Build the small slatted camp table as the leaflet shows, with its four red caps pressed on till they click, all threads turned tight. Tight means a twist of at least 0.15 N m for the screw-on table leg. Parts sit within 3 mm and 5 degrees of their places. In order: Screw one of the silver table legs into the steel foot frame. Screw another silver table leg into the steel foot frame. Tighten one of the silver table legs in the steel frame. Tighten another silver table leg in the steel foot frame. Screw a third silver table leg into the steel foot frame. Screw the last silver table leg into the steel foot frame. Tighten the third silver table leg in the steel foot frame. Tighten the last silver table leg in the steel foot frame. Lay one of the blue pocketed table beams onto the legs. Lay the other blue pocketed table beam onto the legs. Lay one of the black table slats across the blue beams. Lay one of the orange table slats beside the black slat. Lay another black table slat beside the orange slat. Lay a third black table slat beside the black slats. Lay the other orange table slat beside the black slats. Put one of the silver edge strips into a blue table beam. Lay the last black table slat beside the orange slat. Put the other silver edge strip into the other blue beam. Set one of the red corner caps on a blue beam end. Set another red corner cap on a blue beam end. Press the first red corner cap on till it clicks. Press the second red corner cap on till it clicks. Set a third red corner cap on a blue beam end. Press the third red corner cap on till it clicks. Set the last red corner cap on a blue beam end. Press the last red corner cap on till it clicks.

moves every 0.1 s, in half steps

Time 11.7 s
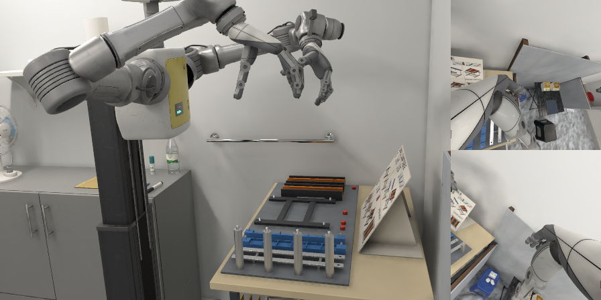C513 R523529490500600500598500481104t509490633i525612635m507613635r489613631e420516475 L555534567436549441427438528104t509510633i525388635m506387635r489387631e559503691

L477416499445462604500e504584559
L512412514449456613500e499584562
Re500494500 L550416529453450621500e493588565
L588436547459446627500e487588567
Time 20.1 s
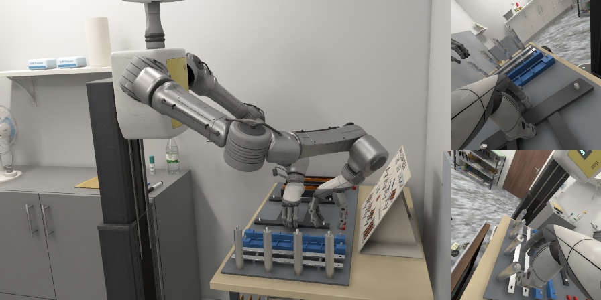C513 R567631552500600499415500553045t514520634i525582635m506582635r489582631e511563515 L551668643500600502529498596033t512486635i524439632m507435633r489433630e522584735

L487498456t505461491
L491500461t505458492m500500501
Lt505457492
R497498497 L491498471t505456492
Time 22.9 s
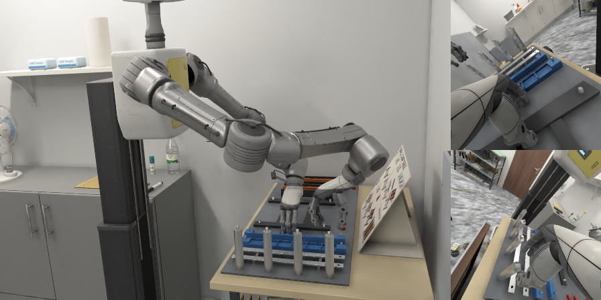C513 R567631551500600500415500553045t514520634i525582635m506582635r489582631e511563515 L549669636500600501529499596059t511496634i525421635m507421636r489420631e522587731

Lt508453491
hold
hold
hold
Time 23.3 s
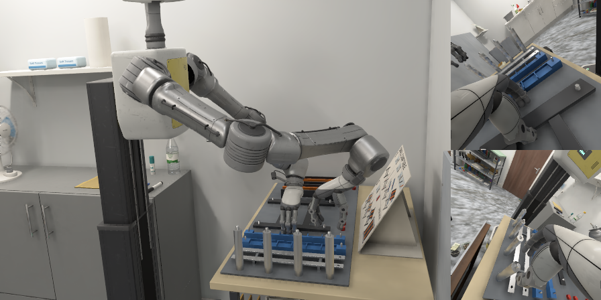C513 R567631551500600500415500553045t514520634i525582635m506582635r489582631e511563514 L549669635500600500529499596053t512490634i525421635m507421636r489420631e522587730

hold
hold
Lt507463492
hold
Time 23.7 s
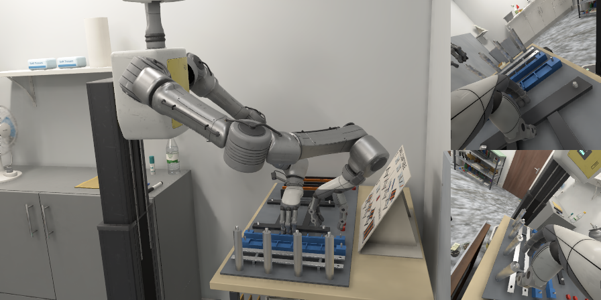C513 R567631551500600500415500553045t514520634i525582635m506582635r489582631e511563514 L549669635500600500530500595047t513484634i525421635m507421636r489420631e522587730

Lt506467493
hold
Lt506470493
hold
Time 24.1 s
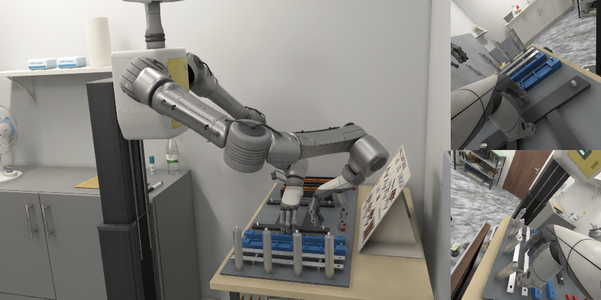C513 R567631551500600500415500553045t514520634i525582635m506582635r489582631e511563514 L549669634500600500530500595044t513481634i525421635m507421636r489420631e522587730

Lt505472494
hold
Lt505473494
Lt505474495
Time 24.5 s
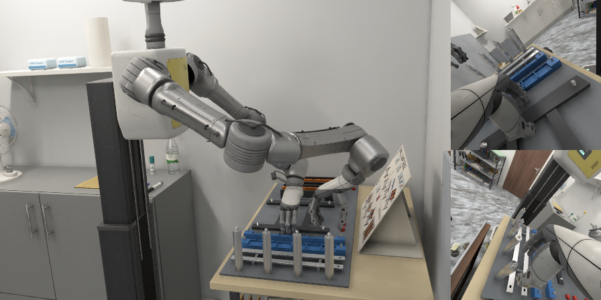C513 R567631551500600500415500553045t514520634i525582635m506582635r489582631e511563514 L549669634500600500530500595043t514480634i525421635m507421636r489420631e522587730

hold
Lt505475495
hold
R495498497500504500500 L493496487t504478495i500498500m500498499r500498500
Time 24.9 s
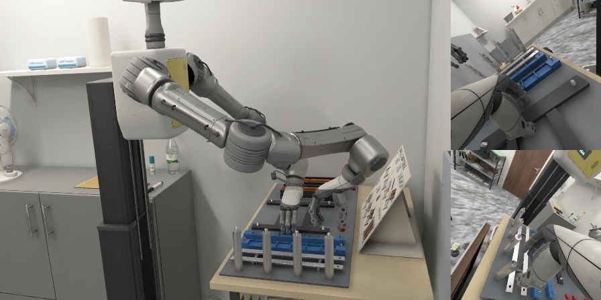C513 R567631551500600500416500554045t514520634i525582635m506582635r489582631e511563514 L548669634500600500530500595042t514479634i525421635m507420636r489420631e522587730

R495498495500516500500 L495494495t504479496m500498500
R494500491500530500500 L496484499t504480496r500498500
R493500489502544500500 L495460497t503482496
R493498489501550498500 L485438479t503486496
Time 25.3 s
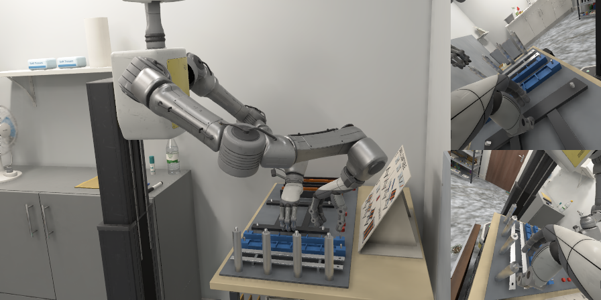C513 R567632550499600500428500569045t514520634i525582635m506582635r489582631e507564511 L548666635500600499530501595034t515469633i525419635m507418635r489418631e522585732

R493498489501548498500 L465430449t501497499
R494498491500538500500 L447434424t497514503
R497500497500528500500 L437438408t497517503
R500498498502518500500 L431438404t498514502
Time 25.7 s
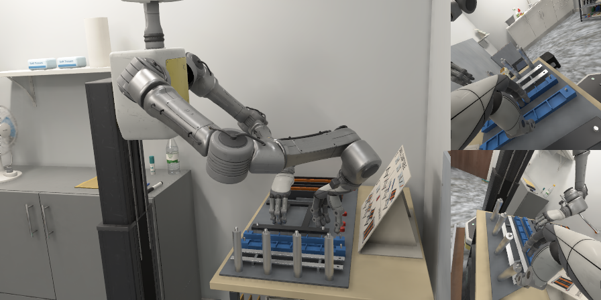C513 R566631548500600500451500587045t514520634i525582635m506582635r489582631e500566505 L537650618500600499530501595041t514475634i525419635m507419636r489418631e524587727

R498500500502510500500 L429438404
L429436404
L429438404
L429436404
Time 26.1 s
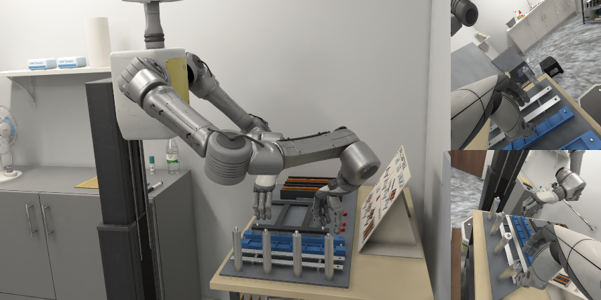C513 R566632548500600500454500589045t514520634i525582635m506582635r489582631e499567505 L523638598500600499530501595045t514480634i525419635m507419636r489418631e526594711

L429436404
L429440404
L429444404
L433456409
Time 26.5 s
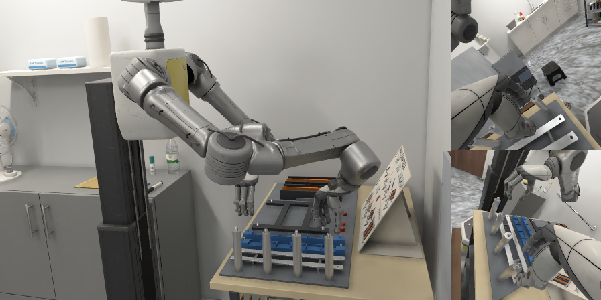C513 R566632548500600500454500589045t514520634i525582635m506582635r489582631e499567505 L509626577500600499530501595045t514480634i525419635m507418636r489418631e528597688

L442486423
L458516444
L475532473
L490530492
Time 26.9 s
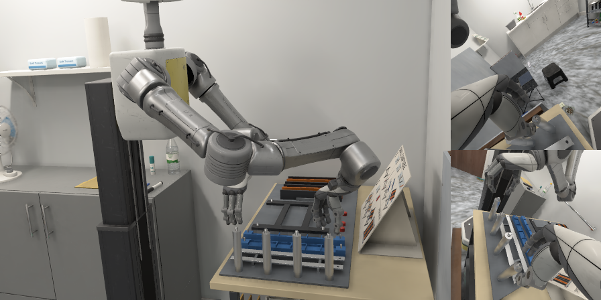C513 R566632548500600501454500589045t514520634i525582635m506582635r489582631e499567505 L501629567500600500530500595045t514480634i525419635m507418636r489418631e524599674

L496518501
hold
hold
hold
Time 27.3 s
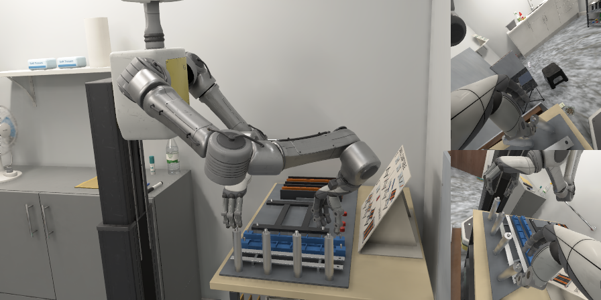C513 R566632548500600500454500589045t514520634i525582635m506582635r489582631e499567505 L501631567500600499530501595045t514480634i525419635m507418636r489418631e523600674

hold
hold
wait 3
R497496505 L499496504
hold
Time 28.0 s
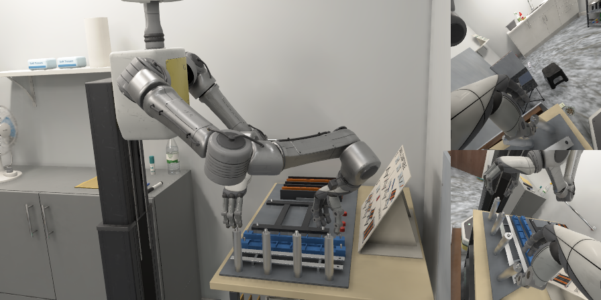C513 R566632548500600500454500589045t514520634i525582635m506582635r489582631e499567505 L501630567500600499530501595045t514480634i525419635m507418636r489418631e523600675

hold
R499498502
hold
R499506502t500503500i500497500m500497500r500497500 L499500502500504500500
R498524500t501505500i500495500m500495500r500495500 L501502504500514500500
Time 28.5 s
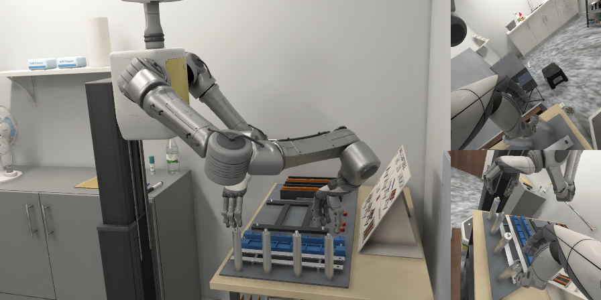C513 R566632548500600500454500589044t514521634i525581635m506581635r489582631e499567505 L501630567500600499531501595045t514480634i525419635m507418636r489418631e523600675

R498538500i500495500r500495500 L502502508500522500500e522482497
R499542502t501505500i500495500m500495500r500495500 L502504510502528500500
R497538503498500499500t501504500i500495500m500495500r500495500 L504504507502528500500
R496532501t501504500i500495500m500495500r500495500 L501502506500522502500
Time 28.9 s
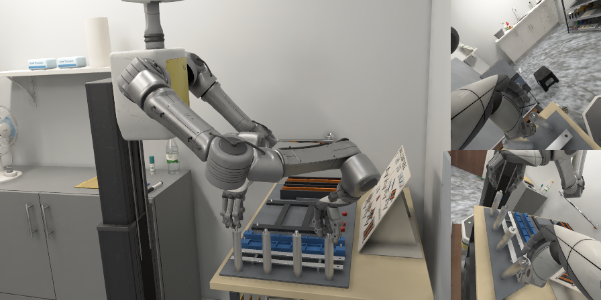C513 R566641548500600500454500589032t515527634i524574635m506575635r489575631e500570508 L502631568500600500548500588045t514480634i525419635m507418636r489418631e528595674

R496522501t501504500i500495500m500495500r500495500 L501500506500516502500
Rt501504500i500495500m500495500r500495500 L499500504500508500500
Rt501504500i500495500m500495500r500495500
Rt501504500i500495500m500495500r500495500
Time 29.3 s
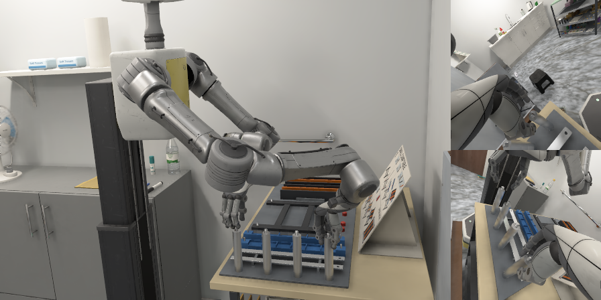C513 R566644548500600500454500589021t515531634i525568636m506569635r489568631e499572508 L502632568500600500554500584045t514480634i525419635m507418636r489418631e531593674

Rt500499500i500495500m500495500r500495500
Rt500504499i500498499m500499499r500495500
Rt502517495i499493497m500497498
Rt503529490i498488495m500495497
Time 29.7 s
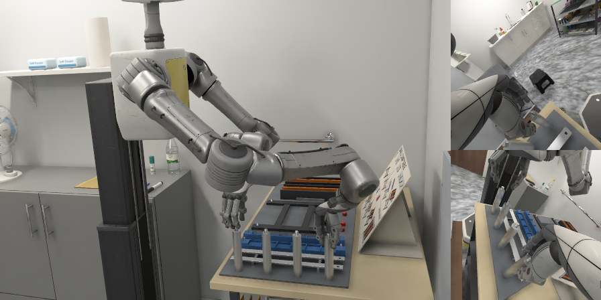C513 R566644548500600500454500589020t515530634i525566635m506567635r489563631e499572508 L502632568500600500554500584045t514480634i525419635m507418636r489418631e530593674

Rt503531488i498484494m500491497
Rt502522492i498487495m500492497 L497506503t501497500i500502500m500503500r500503500
Rt501519494i498488496 L497522503t501495500i500504500m500505500r500505500
Rt501518494i498488496 L497538503t501495500i500504500m500505500r500505500
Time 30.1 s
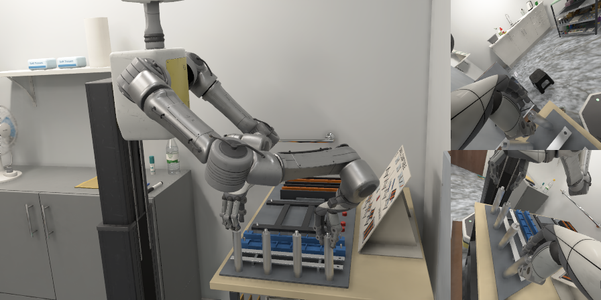C513 R566644548500600500454500589017t516534634i525566635m507568635r489562631e499572508 L502634568500600500554500584041t514477634i525420635m507421636r489420631e530594674

Rt501519494 L499542502t501496500i500504500m500506500r500505500
Rt501519494 L497538503t501497500i500504500m500506499r500505500
Rt501519494 L497530503t500497500i500504500m500506499r500505500
Rt501519494 L499520502t500497500i500504500m500505500r500505500
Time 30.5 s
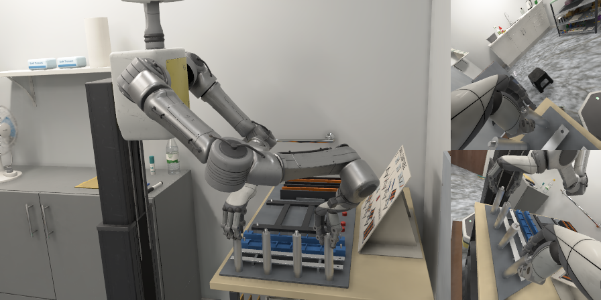C513 R566644548500600500454500589017t516534634i525566635m507568635r489562631e499572508 L502642568499600500554500584030t515473634i525426635m507428635r489427631e527596675

Rt501519494 L499510502t500497500i500504500m500504500r500505500
Rt501519494 Lt501497500i500504500m500504500r500505500
Rt501519494 Lt501496500i500504500m500505500r500505500
Rt501519494 Li500504500r500505500
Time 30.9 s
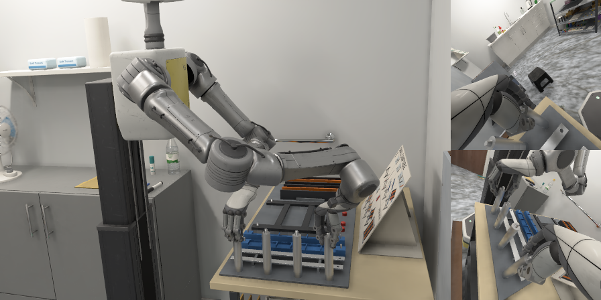C513 R566644548500600500454500589017t516534634i525566635m507568635r489562631e499572508 L502644568500600500554500584023t515470634i525430635m507433635r489432631e527597675

Rt501519494 Lt500501500i500504500m500499500r500505500
Rt501519494 Li500504500r500505500
Rt501519494 L499498502i500504500r500505500
Rt501519494 L499496502i500505500r500505500
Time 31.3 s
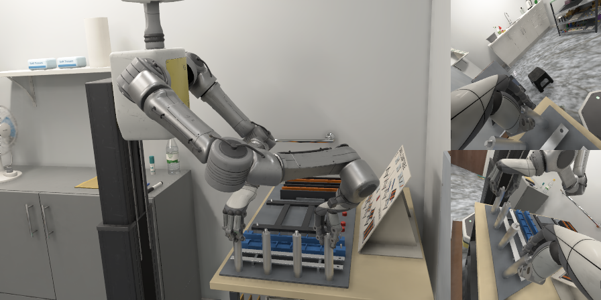C513 R566644548500600500454500589017t516534634i525566635m507568635r489562631e499572508 L502644568500600500554500584022t515471634i525435635m507432635r489439631e527597675

R499494502t501519494 L499494502t500497500i500501500m500501500r499500500
R499488502t501519494 L499488502t501488497i499504498m500503499r500498500
R499478502t501519494 L498480500t502483496i498506497m500504498
R499466502t501519494e506480492 L498468500t501485496i498507497m499504498
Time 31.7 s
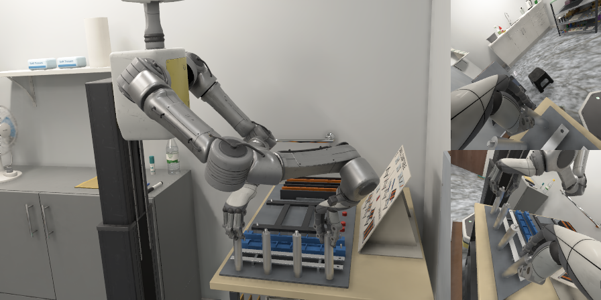C513 R566642548500600500454500589017t516534634i525566635m507568635r489562631e499571508 L502641568500600500554500584018t516468634i525436635m507433635r489439631e527596675

R499456513500504500500t501519494 L505458511t501483496i498510497m499506498
R503450536500514500500t501522492i498487495 L521452536500498500500t501481494i499512496m500507498
R506458566500528502500t502525491i498485495m499491496 L538458565500496500500t501478493i499514495m500508497
R512474598500544500500t502528489i498483494m499490496 L558474593500494500500t502476491i498515494m500509496
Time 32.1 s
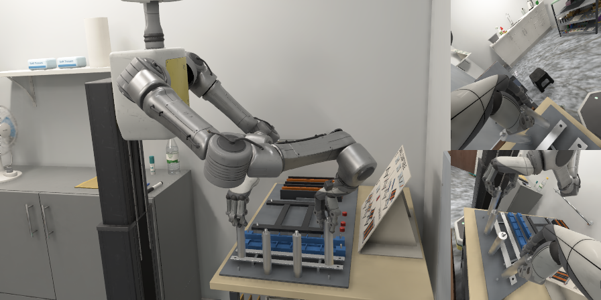C513 R567633554500600500463501593016t516534634i525566635m506568635r489562631e499568506 L506633574500600500553500585017t516467634i525436635m507432635r489439632e532593681

R514488618500554500500t502528489 L566490611500492500500t502473489i497516493m500510495
R516494626500558500500t502529489i498482493m500489495r500499500 L564498620500492500500t502473490m500510496e505478622
R516494626502558500500t502528489 L555498625502492500500t502474490e497474624
R514496624501558498500t502528489 L548498628502494500500t502474490e490464628
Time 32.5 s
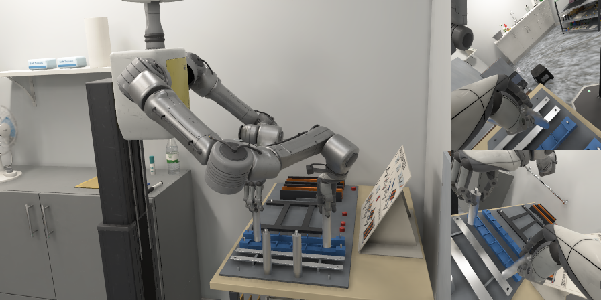C513 R571631576499600499497501600016t516535634i526566635m506568635r489561631e499575511 L518632595500600499548501588016t516466634i525436635m507433635r489439632e533588706

R514496624501558498500t502528489 L542498630502494501500t501474490e484456627
R514496626501558498500t502528489 L539498633502494501500t501474490
R514496626501558498500t502528489 L535498634502492500500t501474490
R514496626501558496500t502528489 L535498634500492500500t501474490
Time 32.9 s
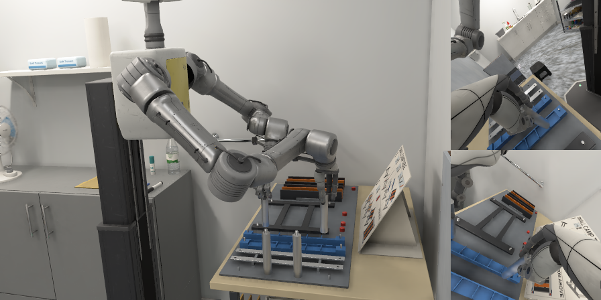C513 R575631604499600500542501591015t516535634i526565635m506567635r489561631e501584523 L528631626500600500543500590016t516466634i525436635m507432635r489439632e528578733

R515498620499554496500t502528489 L535498634500492500500t501474490
R512502602500546498500t502528489 L534496632502494501500t501474490
R508512574500536498500t502528489 L534496630502494501500t501474490
R502524541500522498500t502528489i496482493 L533496628502492500500t501474490
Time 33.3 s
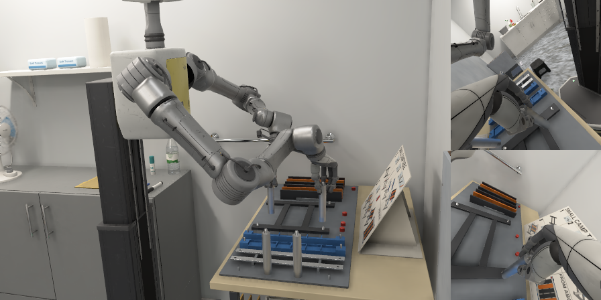C513 R577631624499600500568501573015t516535634i526565635m506567635r489561631e503594543 L535631650500600499539501592016t516466634i525436635m507432635r489439632e518562756

R499526515t502528489 L527498629502492500500t501474490
R498516500500502498500t502528489 L521498629502494500500t501474490
Rt502528489 L513496631502494500500t501474490
Rt502528489 L504496633502492501500t501474490
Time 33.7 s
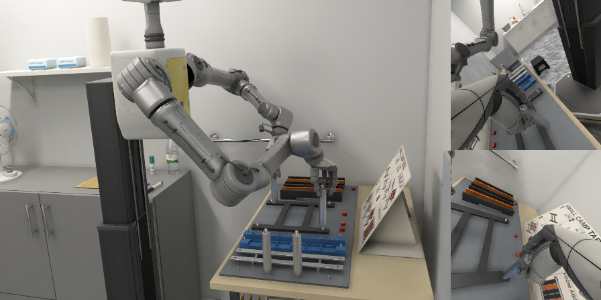C513 R578635628499600500573501569016t516535634i525566635m506567635r489561631e501596546 L541630682501600499534500594016t516466634i525436635m507432635r489439632e506544769

Rt502528489 L496498627502492501500t500474490
Rt502528489 L494502609502494500500t500474490
Rt502528489 L493510580t500474490
Rt502528489 L494522545t500474490
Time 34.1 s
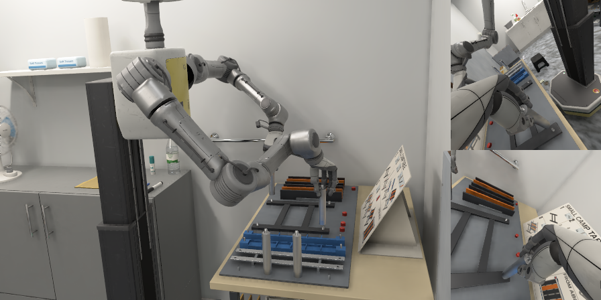C513 R578635628500600500573501569016t516535634i525566635m506567635r489561631e501596546 L540631705501600500529500596016t516466634i525436635m507432635r489439632e497532775

Rt502528489 L496526519t500474490
Rt502528489 L497516505500498502500t500474490
Rt502528489 Lt500474490
Rt502528489 Lt500474490
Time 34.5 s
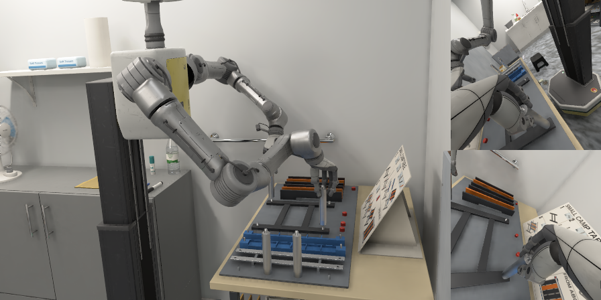C513 R578635628500600500573501569016t516535634i525566635m506567635r489561631e501596546 L540635707499600500529500596016t516466634i525436635m507432635r489439632e496533775

Rt502528489 Lt500474490
Rt502528489 Lt500474490
Rt502528489 Lt500474490m499511495
Rt502528489 Lt500474490
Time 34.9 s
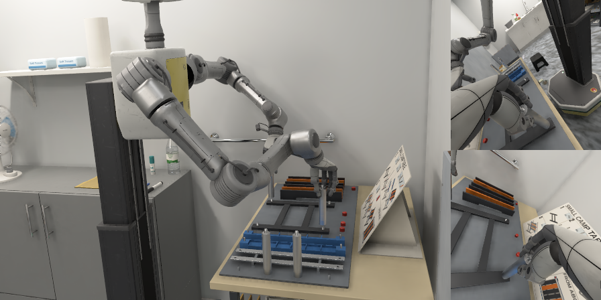C513 R578635628500600500573501569016t516535634i525566635m506567635r489561631e501596546 L540635707500600500529500596016t516466634i525436635m506433635r489439632e496533776

Rt502528489 Lt499474490
Rt502528489 Lt499474490
Rt501528489 Lt499474490
R497498497t501528489 L497496495t499474490
R497498495t501528489 Lt499474490
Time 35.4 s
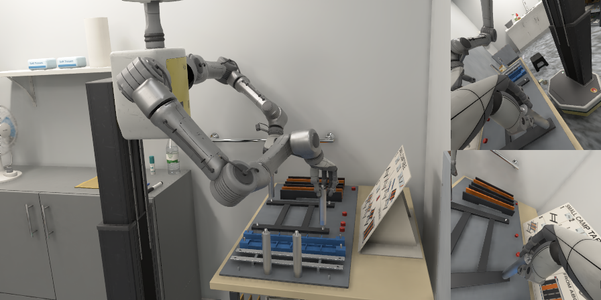C513 R578635628500600500573501569016t516535634i525566635m506567635r489561631e501596546 L540635707500600500529500596016t516466634i525436635m506433635r489439632e496533775

Rt501528489 L499498494t499474490
Rt501528489 Lt499474490
Rt501528489 Lt499474490
Rt501528489 Lt498474490
R498500499t501528489 L498500499t498474490
R499504496t501528489 L499504496t498474490
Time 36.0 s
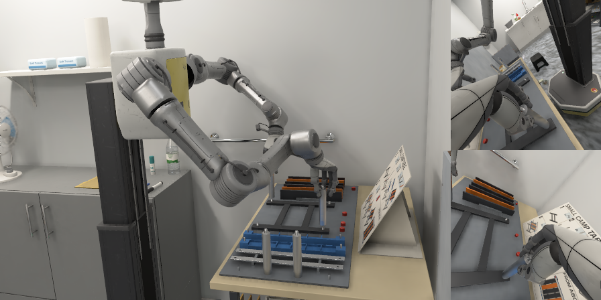C513 R578635628500600500573501569016t516535634i525566635m506567635r489561631e501596546 L540635707500600500529500596016t516466634i525436635m506433635r489439632e496534775

R499506496t501528489 L499504496t498474490
Rt501528489 Lt498474490
R498504499t501528489 L498502499t498474490
R498506499t501528489 L497506497t498474490
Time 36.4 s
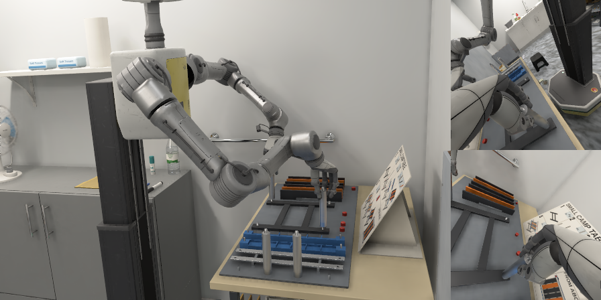C513 R578637627500600500573501569016t516535634i525566635m506567635r489561631e501597546 L540636706499600500529500596016t516466634i525436635m506433635r489439632e497535775

R498508499t501528489i497481493 L495510497t498474490
R498510499t501528489m500489496 L498510499t497474490
R496512499t501528489 L498512500t497474490m500510496
R500498498t501528489 L500498498t497474490
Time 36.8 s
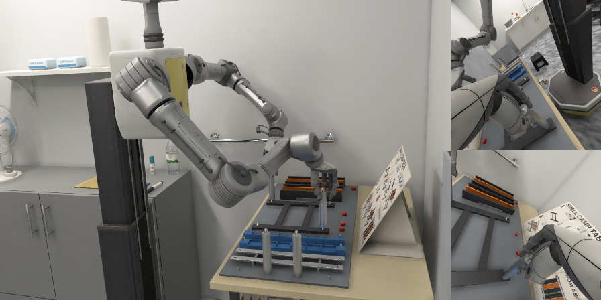C513 R578637627500600500573500569015t516534634i526565635m506567635r489561631e501597546 L540637706500600500529500596016t516466633i525437635m506433634r489439632e497536775

R500498498t501528489 L498498500500500500500t497474490
Rt501528489 Lt497474490
Rt501528489 Lt497474490
Rt501528489 Lt497474490
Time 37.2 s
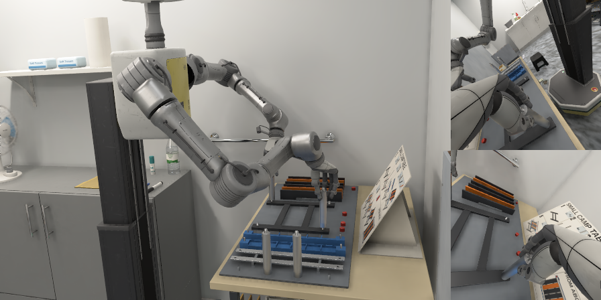C513 R578637627500600499573501569016t516534634i526565636m506567635r489561631e501597546 L540637707500600500529500596016t516466633i525437635m506433635r489439632e497536775

Rt501528489 Lt497474490
Rt501528489 Lt497474490
Rt501528489 L500500498t496474490
R498500499t501528489 L500502498t496474490
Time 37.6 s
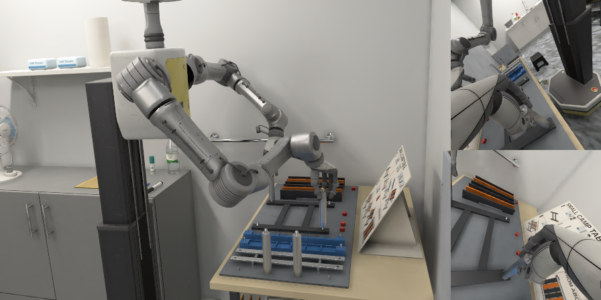C513 R578637627500600500573501569016t516534634i526565636m506567635r489561631e501597546 L540637706500600500529500596016t516466633i525437635m506433635r489439632e497536775

Rt501528489i496481492 L500504498t496474490
Rt501528489 L499504496t496474490
Rt501528489 L499502496t496474490
Rt501528489 L500502498t496474490
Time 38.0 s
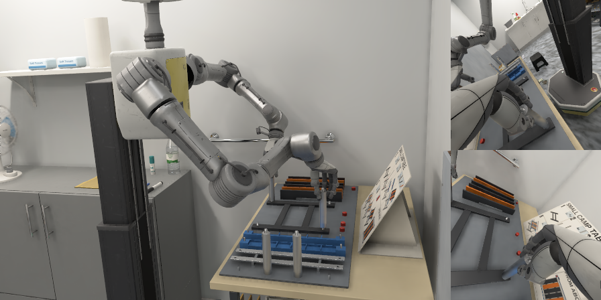C513 R578637627500600500573501569016t516534634i524566636m506567635r489561631e501597546 L540639706500600500529500596016t516467633i525437635m506433635r489439632e497537775

Rt501528489 Lt496474490i497515494
Rt501528489 Lt496474490
Rt501528489 Lt496474490
Rt501528489 Lt495474490
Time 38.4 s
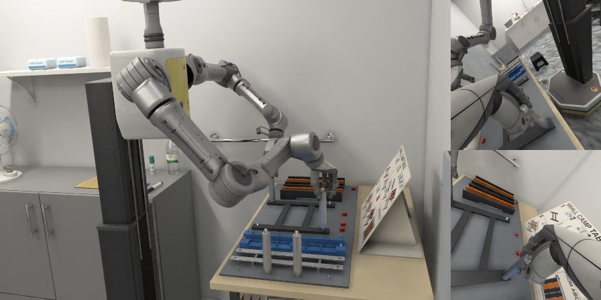C513 R578637627500600500573501569016t516534634i524566635m506567635r489561631e501597546 L540639706500600500529500596016t516467633i525436635m506433635r489439632e497537775

Rt500528489 Lt495474490
R498496499t500528489 Lt495474490
R498494499t500528489 Lt495474490
R500492498t500528489 Lt495474490
R502490500t500528489 Lt495474490
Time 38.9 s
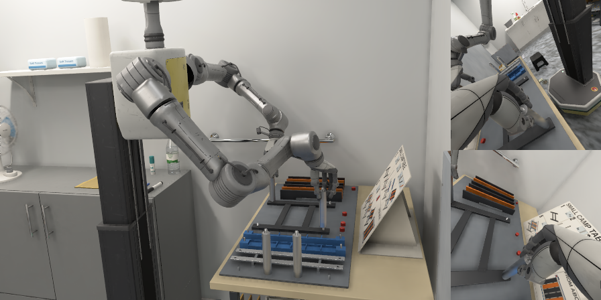C513 R578637627500600499573501569016t516534634i524566636m506567635r489561631e501597546 L540639706500600500529500596016t516467633i525436635m506433635r489439632e497537775

Rt500528489 Lt495474490
Rt500528489 Lt494474490
Rt500528489 Lt494474490
Rt500528489 Lt494474490
Rt500528489 Lt494474490
Rt500528489 Lt494474490
Rt500528489 Lt494474490
Rt499528489 Lt494474490
Rt499528489 Lt493474490
Rt499528489 Lt493474490
R500500498t499528489 Lt493474490
Rt499528489 Lt493474490
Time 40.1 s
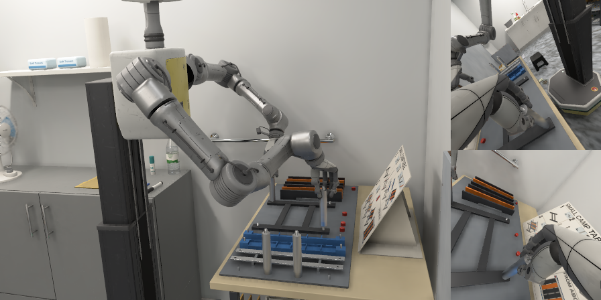C513 R579636627500600500573501569016t516534634i524566636m506567635r489561631e501596546 L540639706500600500529500596016t516467633i525436635m506433635r489439632e497537775

R498502499t499528489 Lt493474490
R498504499t499528489 Lt493474490
R498508499t499528489 Lt493474490
R498510499t499528489m500489495 Lt492474490i498515494
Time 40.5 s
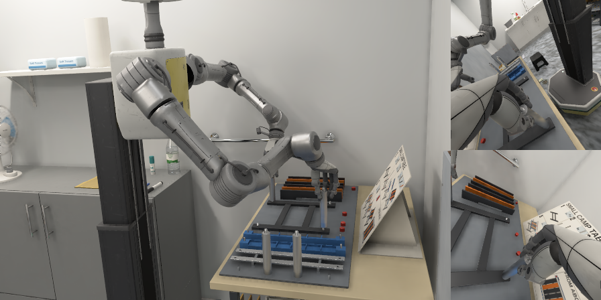C513 R579637627500600500573501569016t516534634i524566636m506567635r489561631e501597546 L540639706500600500529500596016t516467633i525436635m506433635r489439632e497537775

R498510499t499528489 Lt492474490
R498506499t498528489 Lt492474490
R498504499t498528489 Lt492474490
Rt499530488i499484493m500491496 Lt492474490
